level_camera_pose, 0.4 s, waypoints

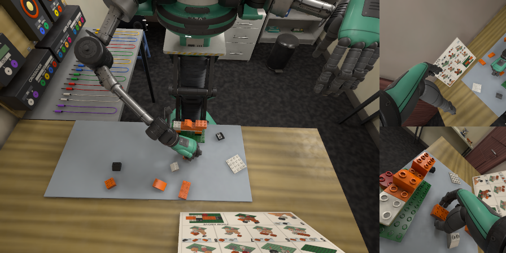R 11 712 308, 0 100 -2, 99 0 -12, 43, tips 15 18 124, 23 75 125, 6 76 125, -10 40 66, -21 39 59. L 288 253 308, 0 100 0, 28 0 96, 96, tips 15 12 123, 21 -106 124, 4 -106 125, -13 -107 122, -28 -104 102. Base. Camera 739, 2 85 53, 100 -3 0
R503678327500600498599500488043t500500500i500500500m500500500r500500500l500500500 L572563327500600500528500596096t500500500i500500500m500500500r500500500l500500500 B500500500

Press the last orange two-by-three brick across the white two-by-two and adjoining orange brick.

R503678327500600498599500488028t500508500i500491500m500492500
